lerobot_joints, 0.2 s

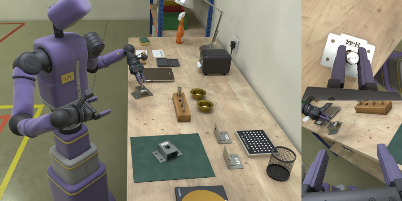R joints 36 34 -15 98 -64 80 -39, 357 -66 1109, -3 98 -18, 95 -3 -31, 68. L joints -36 15 71 131 -101 88 -42, 167 360 981, 65 -14 -75, -22 -98 0, 15. Torso joints 422. Camera 1109 -645 1699, -56 64 -52, 75 66 1
{"right_j1.pos": 35.7, "right_j2.pos": 34.4, "right_j3.pos": -14.6, "right_j4.pos": 98.4, "right_j5.pos": -64.4, "right_j6.pos": 80.0, "right_j7.pos": -39.1, "right_grip.pos": 100, "left_j1.pos": -36.2, "left_j2.pos": 15.0, "left_j3.pos": 71.2, "left_j4.pos": 130.8, "left_j5.pos": -100.7, "left_j6.pos": 88.1, "left_j7.pos": -41.9, "left_grip.pos": 22, "t1.pos": 422.3}

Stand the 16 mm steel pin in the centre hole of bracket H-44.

{"right_j1.pos": 35.7, "right_j2.pos": 34.4, "right_j3.pos": -14.6, "right_j4.pos": 98.3, "right_j5.pos": -64.4, "right_j6.pos": 80.0, "right_j7.pos": -39.1, "right_grip.pos": 100, "left_j1.pos": -35.9, "left_j2.pos": 13.9, "left_j3.pos": 69.5, "left_j4.pos": 129.6, "left_j5.pos": -102.2, "left_j6.pos": 86.9, "left_j7.pos": -43.8, "left_grip.pos": 13, "t1.pos": 422.4}
